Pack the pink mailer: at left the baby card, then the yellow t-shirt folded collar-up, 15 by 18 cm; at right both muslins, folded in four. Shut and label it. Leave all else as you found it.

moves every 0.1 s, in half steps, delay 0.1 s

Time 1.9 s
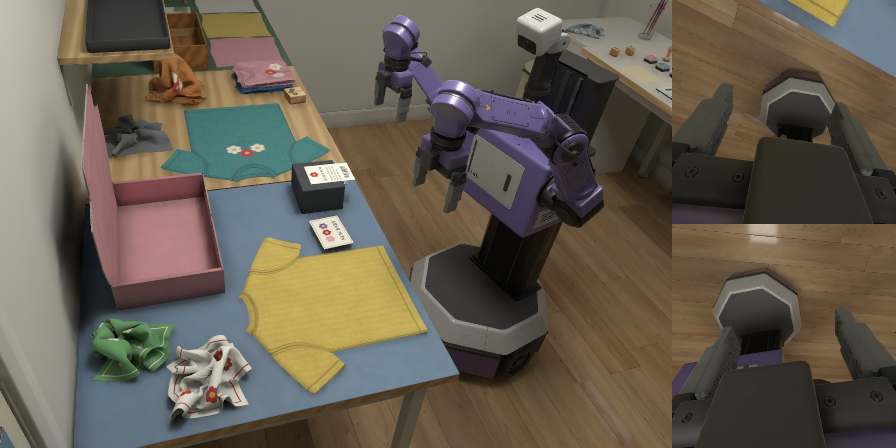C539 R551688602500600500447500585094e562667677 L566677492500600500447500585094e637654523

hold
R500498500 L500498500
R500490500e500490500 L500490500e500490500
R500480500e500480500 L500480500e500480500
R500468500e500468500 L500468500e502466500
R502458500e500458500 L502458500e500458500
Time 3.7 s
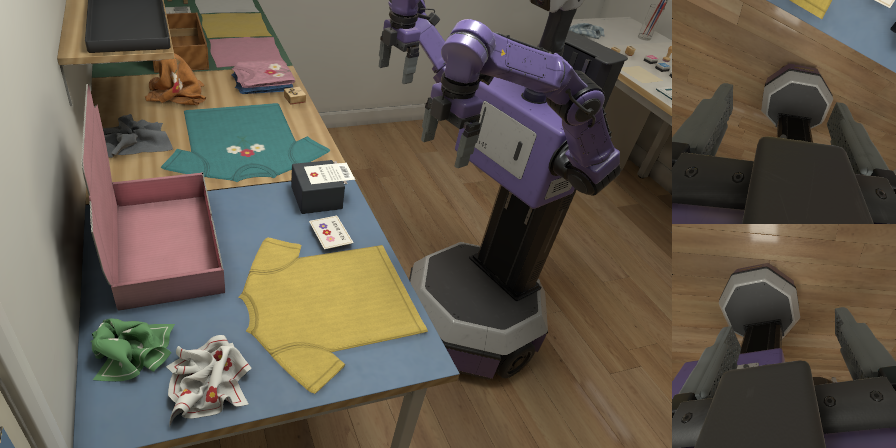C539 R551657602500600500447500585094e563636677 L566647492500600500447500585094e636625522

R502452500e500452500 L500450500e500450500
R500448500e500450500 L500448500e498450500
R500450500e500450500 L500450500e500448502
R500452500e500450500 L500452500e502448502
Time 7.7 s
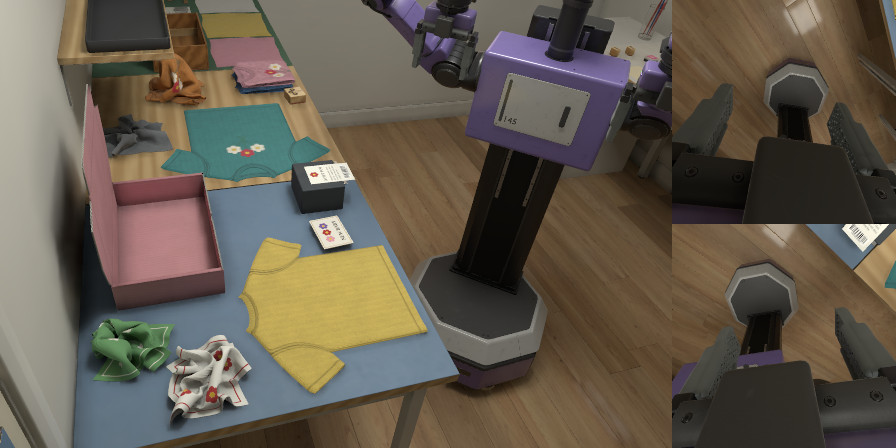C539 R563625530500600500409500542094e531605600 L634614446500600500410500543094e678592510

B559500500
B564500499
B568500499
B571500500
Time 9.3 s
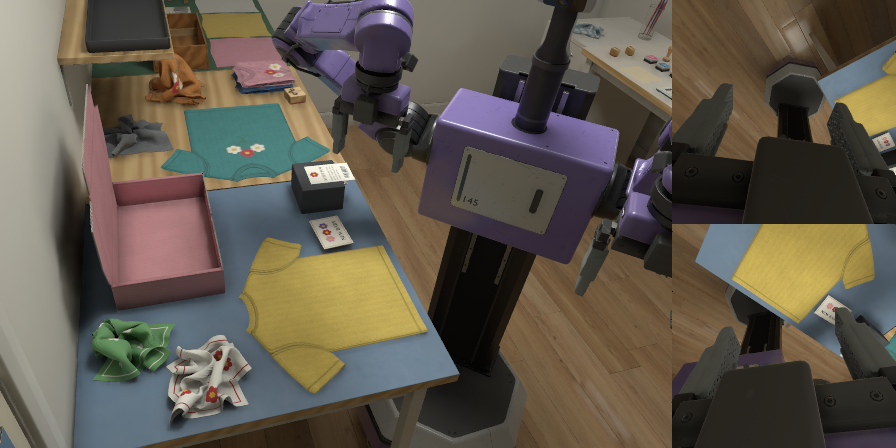C539 R522626446500600500410500543094e491604516 L594615362500600500410500543094e638592426

B501500494
B499500484
B500500472
L496500501 B500500461
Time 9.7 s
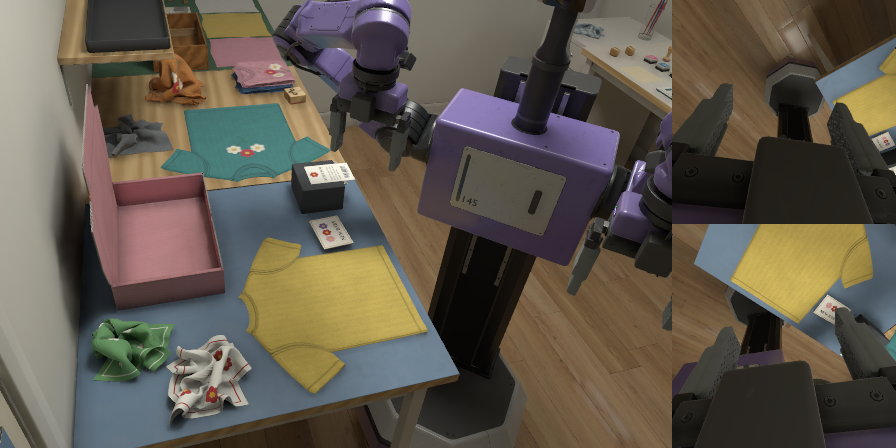C539 R521625450500600500411500546094e492604521 L589614363500600500411500546094e635592425

R496502501 L494502499 B500500451
L496500501 B500500442
L498498502 B500500434
R499498504 L498498502 B500500427
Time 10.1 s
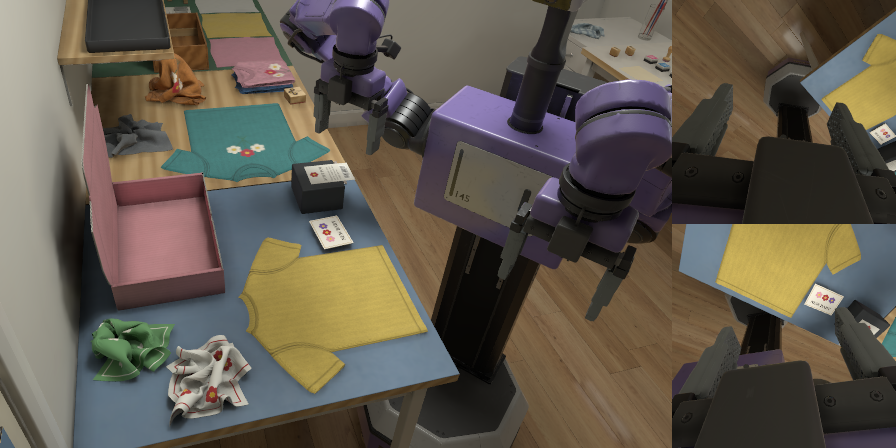C539 R512625465500600500420500560094e496605540 L565615368500600500420500560094e621592422

B500500423
B500500420
B500500419
B500500419
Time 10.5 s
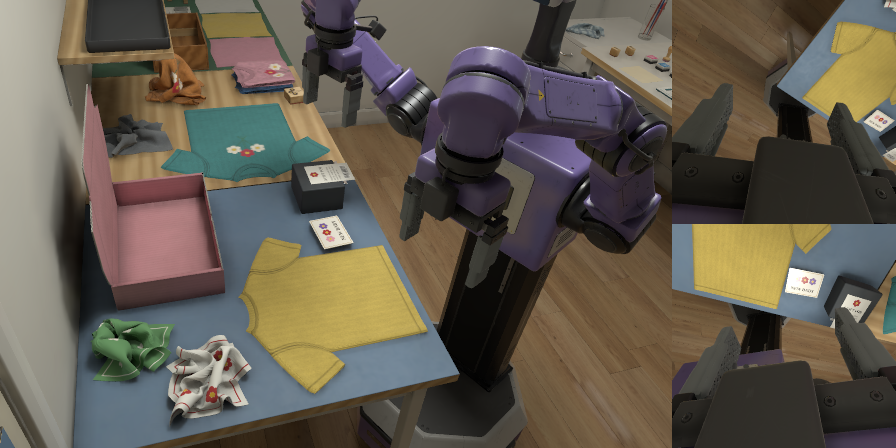C539 R505625489500600500436500577094e507605566 L534615383500600500436500577094e601592422

B500500421
B500500425
B500500431
B500500439
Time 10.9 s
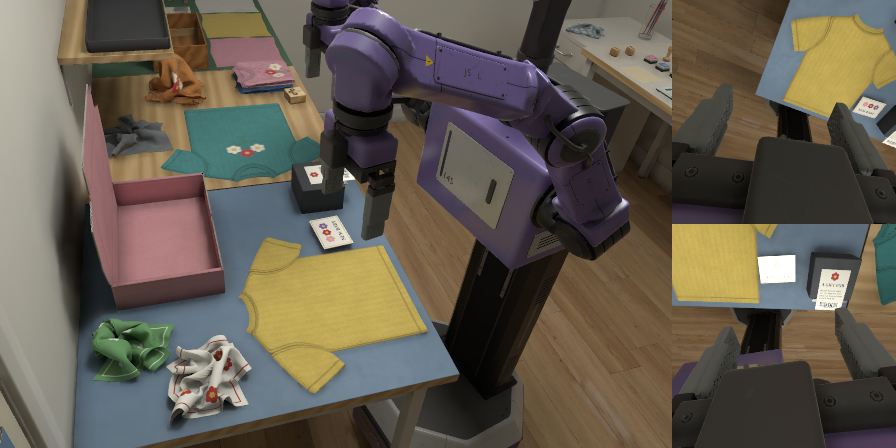C539 R504625513500600500454500589094e523605587 L509615402500600500455500589094e583592426

R502500498 B500500447
B500500456
L502500498 B500500467
B500500479
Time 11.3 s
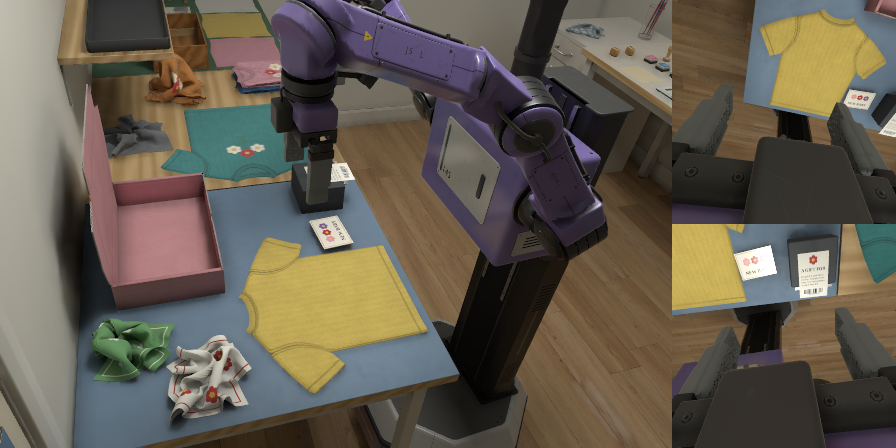C539 R506625527500600500467500594094e534605598 L496615417500600500467500594094e573592430

R499500496 L503500495 B500500490
hold
hold
hold
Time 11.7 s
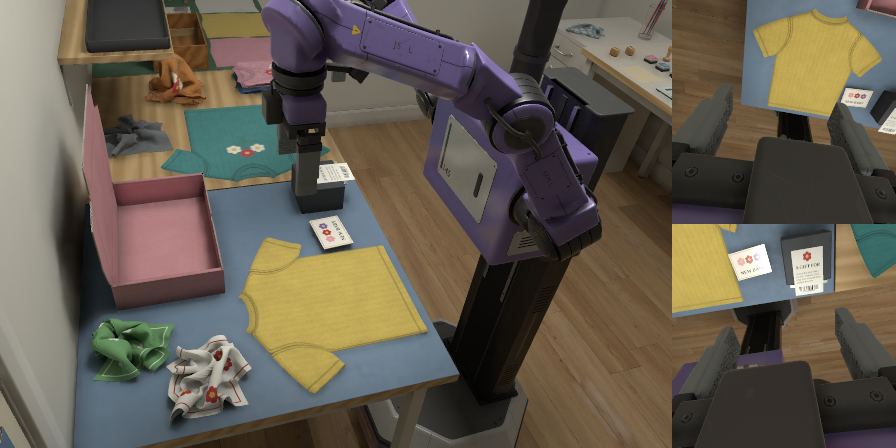C539 R507625528500600500469500595094e536604599 L495615418500600500469500595094e572592431

hold
hold
R500502500500498500500
R502506498500496500500
